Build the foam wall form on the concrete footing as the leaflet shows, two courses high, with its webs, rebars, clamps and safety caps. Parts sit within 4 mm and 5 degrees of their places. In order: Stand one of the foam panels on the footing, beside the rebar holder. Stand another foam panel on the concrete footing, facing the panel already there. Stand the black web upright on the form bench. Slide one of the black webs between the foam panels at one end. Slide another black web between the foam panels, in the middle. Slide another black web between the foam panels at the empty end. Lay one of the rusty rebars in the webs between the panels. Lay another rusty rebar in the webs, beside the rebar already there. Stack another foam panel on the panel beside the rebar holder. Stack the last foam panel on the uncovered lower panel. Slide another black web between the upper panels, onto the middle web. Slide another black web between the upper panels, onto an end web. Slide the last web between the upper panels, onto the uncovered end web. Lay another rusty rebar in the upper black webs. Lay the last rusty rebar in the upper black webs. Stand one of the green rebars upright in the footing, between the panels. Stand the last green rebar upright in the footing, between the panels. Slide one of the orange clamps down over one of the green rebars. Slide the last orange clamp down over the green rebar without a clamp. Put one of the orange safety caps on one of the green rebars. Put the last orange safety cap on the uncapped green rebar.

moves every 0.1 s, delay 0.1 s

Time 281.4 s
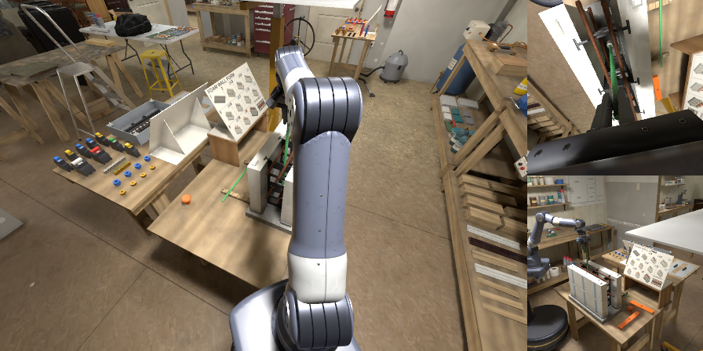C547 R523609420509598519409500542012e524541325 E480547

R501499498
R501501498
R501502499499500499500
R501503499
R500503499500501500500
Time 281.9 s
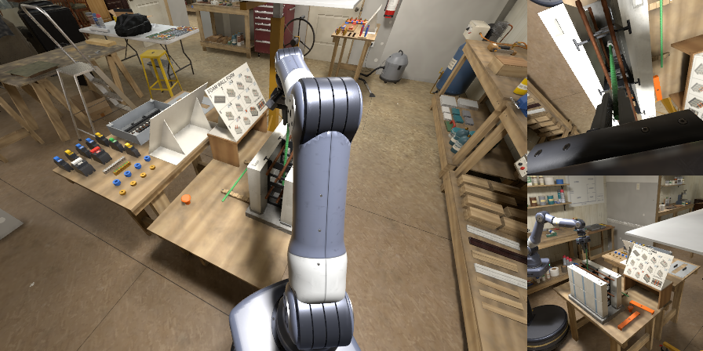C547 R524610420510598518409502542012e524542326 E480547

R500503498
R500503498
R501503499
R501503499
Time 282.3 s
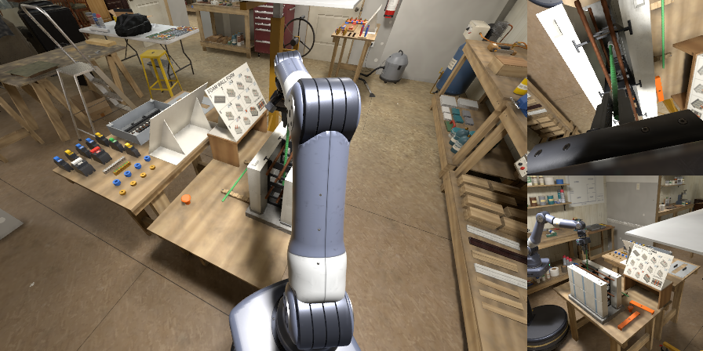C547 R524613420510598519409501542012e524542326 E480547

R500504498
R500504498
R500503498
R500502498
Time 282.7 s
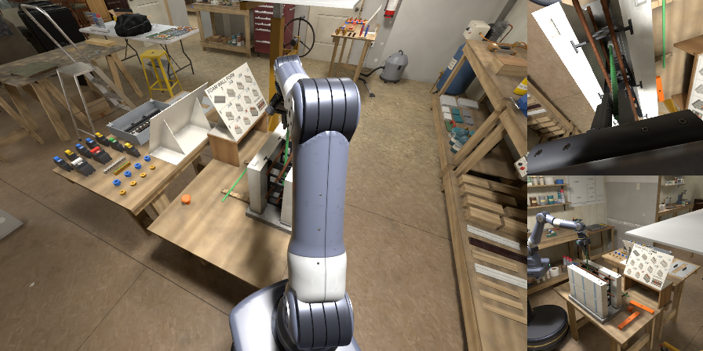C547 R524615420510598519409501542012e524542326 E480547

R500501498
hold
hold
hold
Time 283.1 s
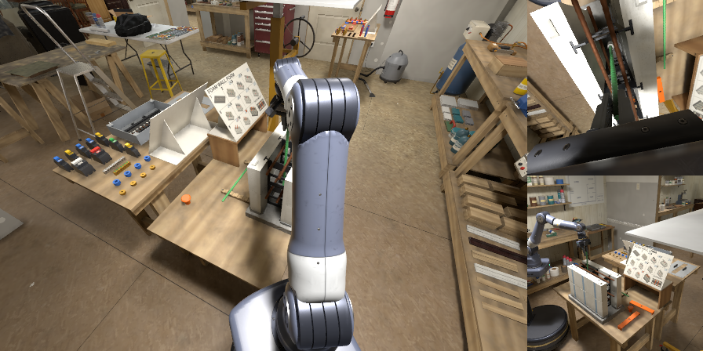C547 R524616420510598519409501542012e524542326 E480547

hold
hold
R501498498
hold
hold
R500498498499500500500
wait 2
R501500498
R501503498
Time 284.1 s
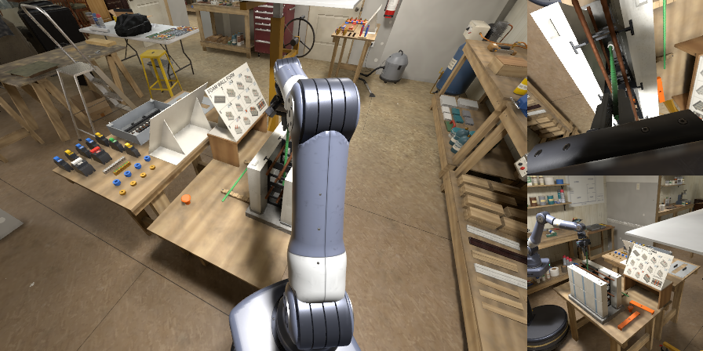C547 R524616420510598519409501542012e524542326 E480547

R500508498
R500512498
R500516498
R501519498
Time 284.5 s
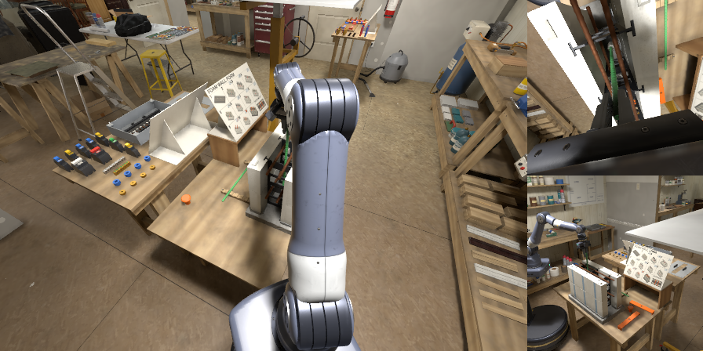C547 R524621420510598519409501542012e524543327 E480547

R501518499
R500515499
R500509498
R500504498
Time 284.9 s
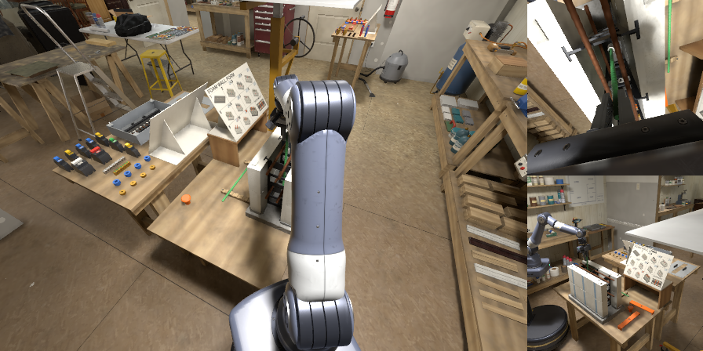C547 R524629420510598519409501542012e524544329 E480547

hold
hold
R500498499
hold
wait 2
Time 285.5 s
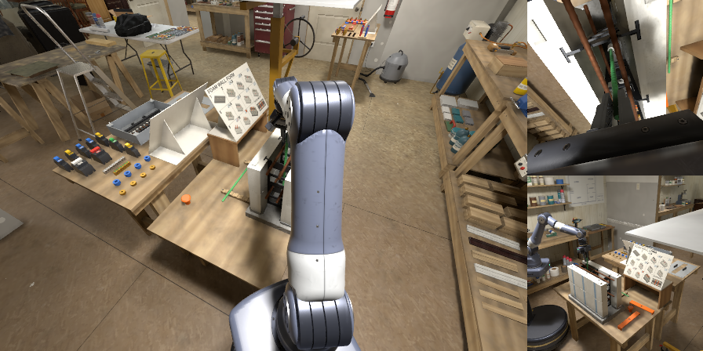C547 R524629420510598519409501542012e524544329 E480547

R501499498500500500514
R501500498
R501502499
R500502499
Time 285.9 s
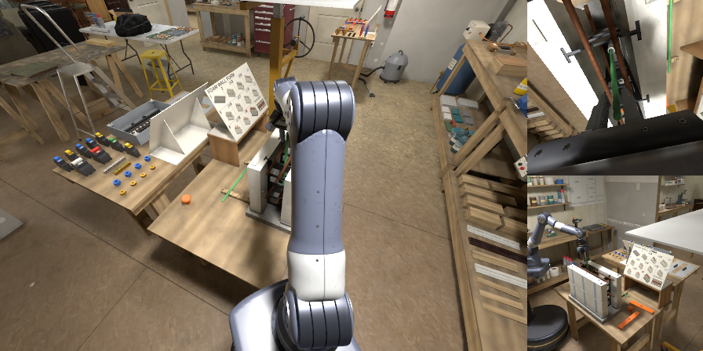C547 R524629420510598519409501542026e524544329 E480547

hold
hold
hold
hold
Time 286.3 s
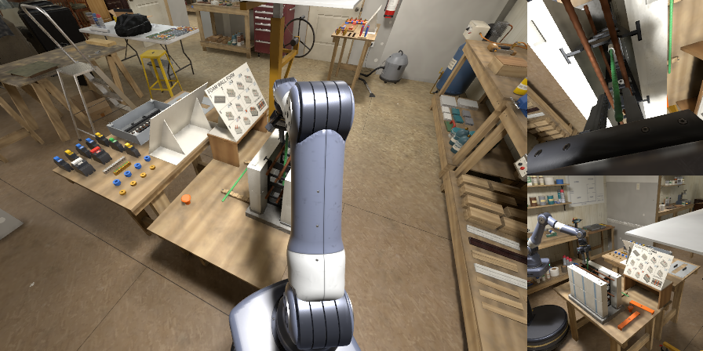C547 R524630420510598518409501542026e524544329 E480547

hold
hold
hold
hold
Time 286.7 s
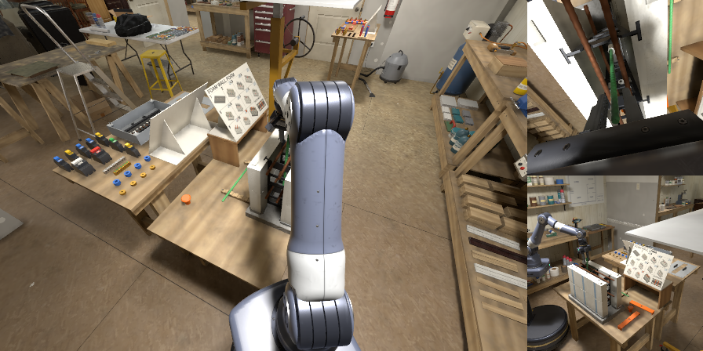C547 R524630420510598518409501542026e524544329 E480547

R501493499
R501485499
R500475499
R500467499
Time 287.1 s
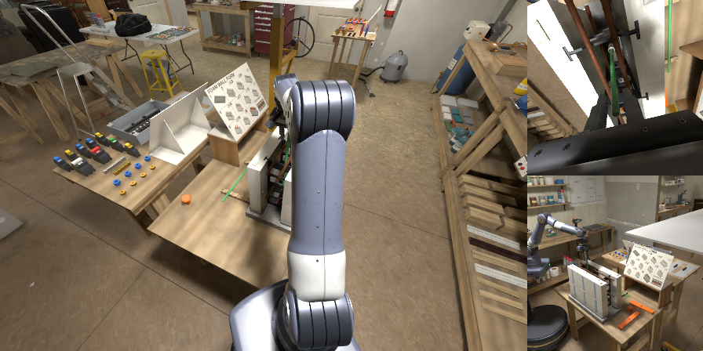C547 R524624420510598518409501542026e524543328 E480547

R499459498500502501500
R498454497499505501495
R493459493498508502500
R485468489498511502500
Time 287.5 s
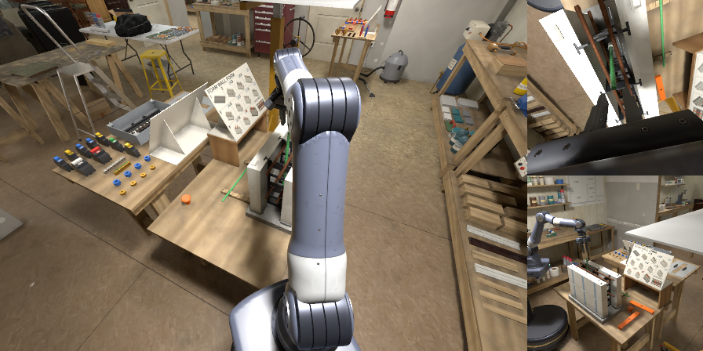C547 R522606419509598517413500549021e524541325 E480547

R476480483498513502500
R470490478498514503500
R465499475498516504500
R463507474498518504500
